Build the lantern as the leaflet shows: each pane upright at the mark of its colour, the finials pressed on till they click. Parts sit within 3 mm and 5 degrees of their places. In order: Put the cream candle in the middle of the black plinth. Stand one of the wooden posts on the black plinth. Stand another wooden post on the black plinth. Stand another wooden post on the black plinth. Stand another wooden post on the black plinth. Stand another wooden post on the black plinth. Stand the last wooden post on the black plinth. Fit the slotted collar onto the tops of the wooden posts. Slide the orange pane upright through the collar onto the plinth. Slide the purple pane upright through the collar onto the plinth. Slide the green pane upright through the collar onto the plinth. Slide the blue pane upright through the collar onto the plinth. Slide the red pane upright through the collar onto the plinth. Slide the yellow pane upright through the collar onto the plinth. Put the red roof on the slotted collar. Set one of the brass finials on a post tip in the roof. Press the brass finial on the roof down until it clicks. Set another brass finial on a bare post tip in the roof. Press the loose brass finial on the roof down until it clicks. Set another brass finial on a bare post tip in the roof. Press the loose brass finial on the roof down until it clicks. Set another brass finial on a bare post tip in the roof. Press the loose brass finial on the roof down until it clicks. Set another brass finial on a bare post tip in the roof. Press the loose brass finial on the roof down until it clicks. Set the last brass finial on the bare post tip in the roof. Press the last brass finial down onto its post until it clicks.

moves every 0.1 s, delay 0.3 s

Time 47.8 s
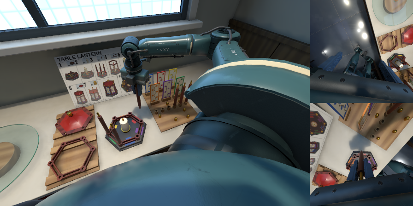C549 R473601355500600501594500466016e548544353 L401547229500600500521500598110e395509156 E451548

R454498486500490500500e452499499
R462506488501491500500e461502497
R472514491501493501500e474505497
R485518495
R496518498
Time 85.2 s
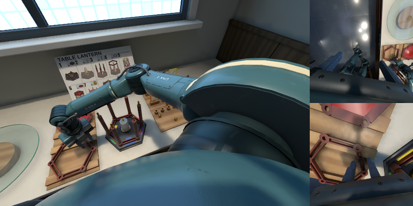C549 R419642312499600500561500579034e488565334 L395547211500600500494500600110e400522142 E451548

hold
hold
R500500500500500500466
hold
hold
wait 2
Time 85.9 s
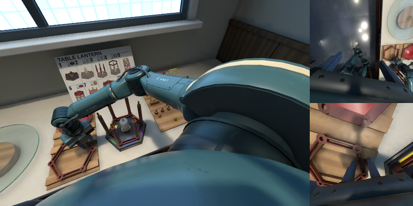C549 R418643311499600500561501579027e488566334 L395547211500600500494500600110e400522142 E451548

hold
R500498500
R500488500
R500476500
R500464500
R501455501
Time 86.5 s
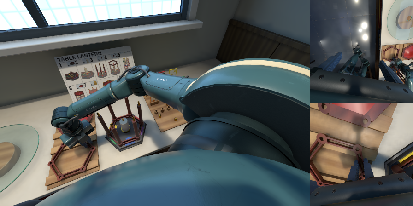C549 R419642311499600500561500579015e488565334 L395547211500600500494500600110e400522142 E451548

R503448503e504471512
R505446504
R509445506
R513446508
R519449512
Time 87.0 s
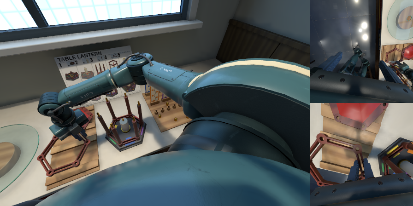C549 R420620312499600500561500580015e490552340 L395547211500600500494500600110e400522142 E451548

R524453516
R531460521
R537468524
R542479527
R546488529
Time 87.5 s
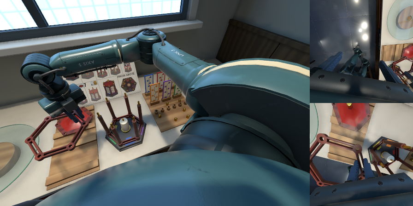C549 R430593319499600501560500580015e502540348 L395547211500600500494500600110e400522142 E451548

R548495531
R548497531
R547499530
R544502528
R537509523500500499500
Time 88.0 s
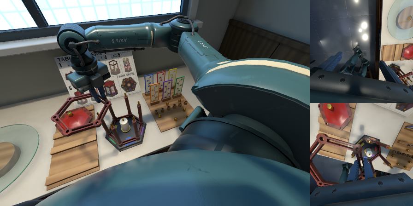C549 R453585334499600501560500580015e529538354 L395547211500600500494500600110e400522142 E451548

R528515518
R516520510e517502498
R506520504
R500513500
hold
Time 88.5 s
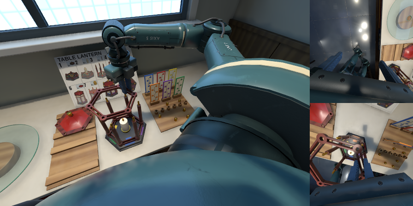C549 R472589346500600501560500580015e548539353 L395547211500600500494500600110e400522142 E451548

hold
hold
R500500500
R501502501
R501504501
R501505500
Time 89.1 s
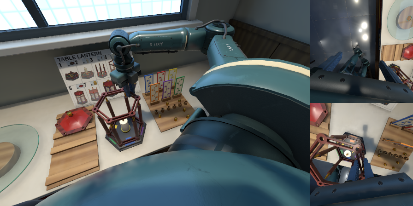C549 R472594347500600501560500580015e548540353 L395547211500600500494500600110e400522142 E451548

R500505500
R500505500
R500505500500500501500
R500505500
R500505500
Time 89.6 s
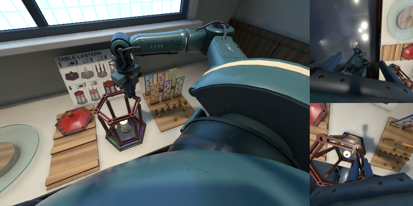C549 R472596347500600501560500580015e548541353 L395547211500600500494500600110e400522142 E451548

R500506500
R500506500
R500505500
R500505500
R500505499
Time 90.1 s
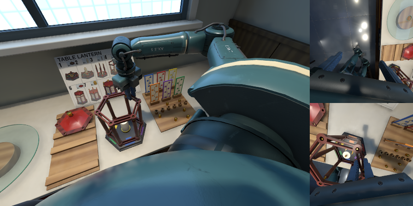C549 R472599347499600501560500580015e548542353 L395547211500600500494500600110e400522142 E451548

R500506499
R500506500
R501505500
R500505500
R500504500
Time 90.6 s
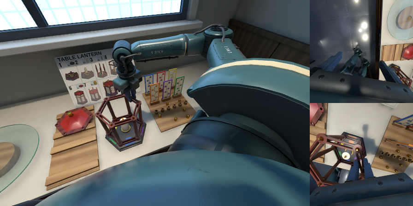C549 R472602347499600501560500580015e548543353 L395547211500600500494500600110e400522142 E451548

hold
hold
R500501500500500500515
hold
hold
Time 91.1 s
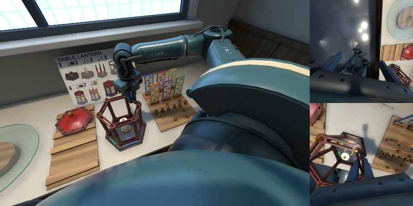C549 R472604347499600501560500580015e548543353 L395547211500600500494500600110e400522142 E451548

hold
R500494500
R500483500
R503477504500496500500
R508479511500489500500
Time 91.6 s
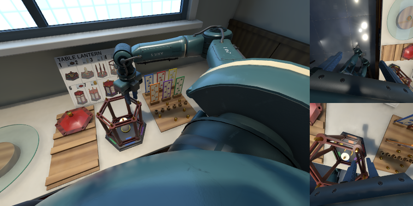C549 R472603347499600501560500580030e548543353 L395547211500600500494500600110e400522142 E451548

R513486518500483500500
R515494521500481500500
R516500521500481499500
R516503521500482499500
R515504520500482500500
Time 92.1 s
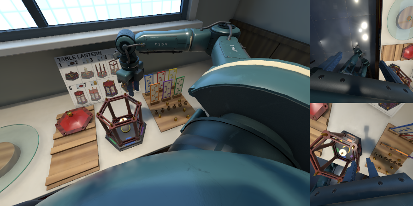C549 R477595353499600501542500591030e553541352 L395547211500600500494500600110e400522142 E451548

R515505519500481500500
R514505519500481500500
R514504519500481500500
R514504519500481500500
R515505520500481500500
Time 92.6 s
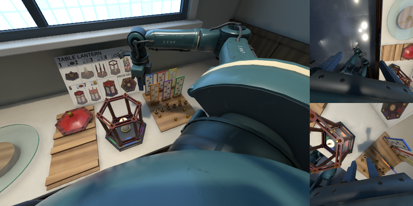C549 R485597364499600500509500600030e560541350 L395547211500600500494500600110e400522142 E451548

R516505521500481500500
R517505521501482500500
R515504520501483500500
R514504519500485500500
R510503514500490500500
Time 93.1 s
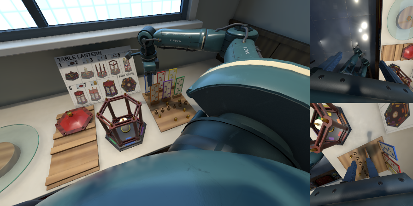C549 R493599375499600500475500597030e564541348 L395547211500600500494500600110e400522142 E451548

R505502506500495500500
hold
R500500500
hold
R501505500500501500490
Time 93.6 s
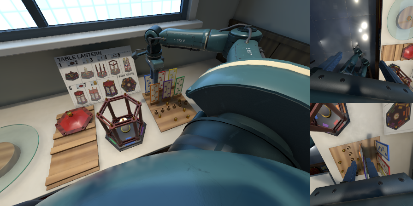C549 R497600380499600500460499592030e565541347 L395547211500600500494500600110e400522142 E451548

R502513500
R502517500
R501516500
R500512500
hold
hold
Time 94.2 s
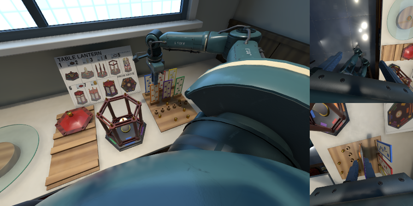C549 R497606380499600500461500592020e565543347 L395547211500600500494500600110e400522142 E451548

R500500500
hold
R500500500500500499480
hold
R500500500500500500500
hold
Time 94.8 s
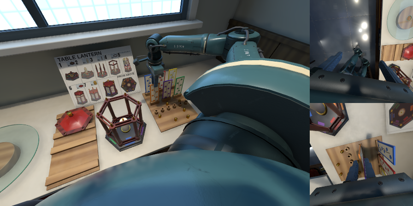C549 R497608381499600500461500592017e565543347 L395547211500600500494500600110e400522142 E451548

hold
hold
R500494500
R499484500e502493500
R499471500
R498461499
